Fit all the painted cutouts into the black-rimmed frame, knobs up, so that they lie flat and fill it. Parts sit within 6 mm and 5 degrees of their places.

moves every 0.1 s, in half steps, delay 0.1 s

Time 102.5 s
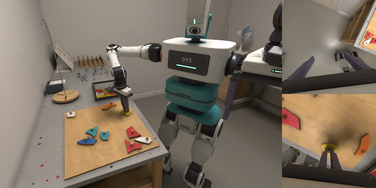C528 R475637454510599511429500571013e451557519 L575569330500600500422500562128e645505358

R497450503
R494436508500496500500
R480438526500486500500
R466452546501472499500
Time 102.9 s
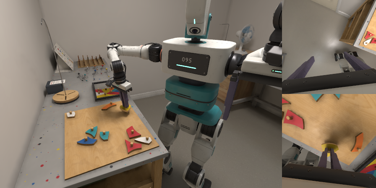C528 R474627454510599510428500570013e452555521 L575569330500600500422500562128e645505358

R449472572501458499500
R432488592501448499500
R425496605501442501500e570504585 Le500500500
R420498609501438501500e575510578
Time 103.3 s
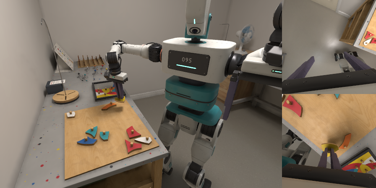C528 R464620469507599513411501546013e462553535 L575569330500600500422500562128e645505358

R420500609501436501500e576508567
R419502610501436501500e573504555
R419500610501436501500e567502545
R417500609501436501500e558498534
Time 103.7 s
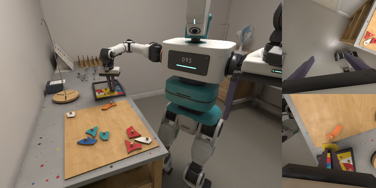C528 R447619492501599514400501502013e478555551 L575569330500600500422500562128e645505358

R417500609501436501500e551502527
R417500609501436501500e540500521
R417500609503436503500e528496513
R419500607503436503500e518498508
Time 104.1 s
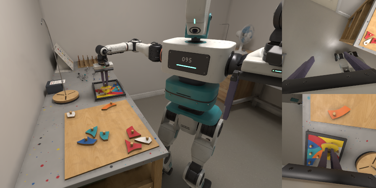C528 R429619516494599512410500455013e490555557 L575569330500600500422500562128e645505358

R422500602503440503500e504498502
R428504594501444501500e499502499
R441512575501454501500e490506495
R456522556503466503500
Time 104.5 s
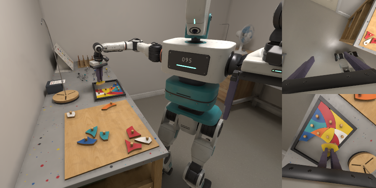C528 R413620538489599508439500421013e491555558 L575569330500600500422500562128e645505358

R471528534503480503500
R484528515501490501500
R491520502
R497512500
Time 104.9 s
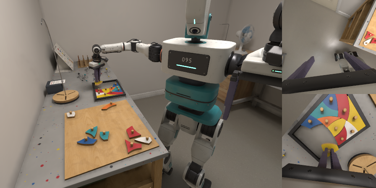C528 R407625547487599507453500412013e489556557 L575569330500600500422500562128e645505358

hold
hold
hold
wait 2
R500508500500498500500
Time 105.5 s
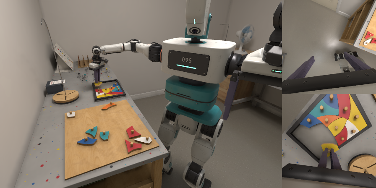C528 R406627547487599507453500412013e489556557 L575569330500600500422500562128e645505358

R501514499
R500520497
R499522499
R500522500
